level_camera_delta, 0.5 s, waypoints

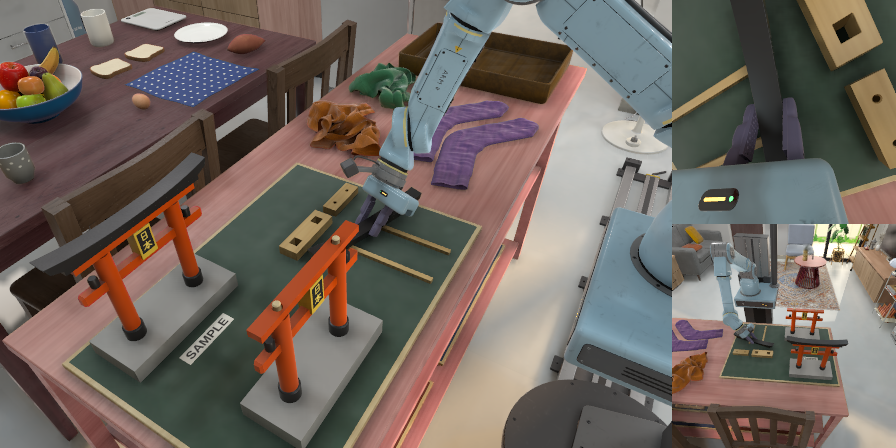R 36 628 720, -47 78 -41, -65 0 76, 27. Base. Camera 660, -2 66 75, 100 3 0

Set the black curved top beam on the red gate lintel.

R492457485500498500473 B500500500
